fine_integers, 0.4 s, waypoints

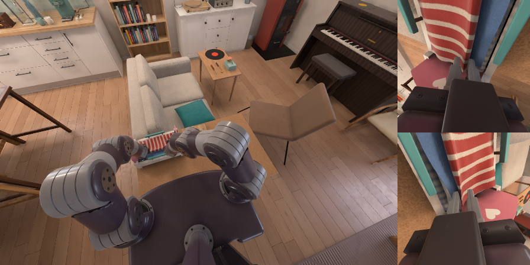R 457 29 104, 56 0 -83, 83 1 56, 16. L 459 229 104, 42 22 -88, -91 9 -41, 16. Base. Camera 8 -19 946, 50 -16 -85, -30 -95 0
45711,2879,10361,18756,18956,5742,1629,45934,22867,10393,-18396,19300,-1846,1575,0,0,0

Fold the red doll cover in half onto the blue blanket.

43843,2922,11006,19512,19716,4645,1629,43988,22917,10910,-18629,19460,-1495,1575,5,18,0
